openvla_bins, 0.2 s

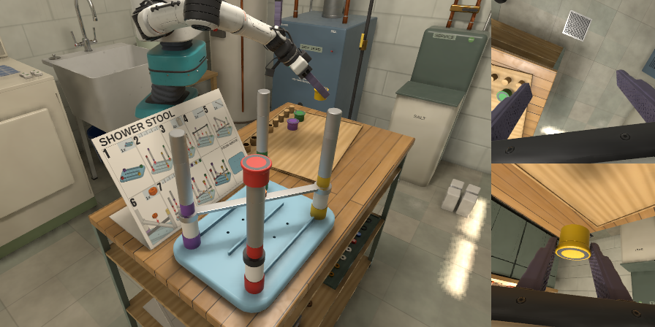R 271 -257 1127, 70 53 48, -14 -55 82, 48. L 148 -636 1465, 0 83 55, 14 -55 83, 128. Base. Camera 618, 0 -83 -55

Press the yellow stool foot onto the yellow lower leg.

125 122 91 128 128 128 76 128 128 128 128 128 128 255 128 128 128
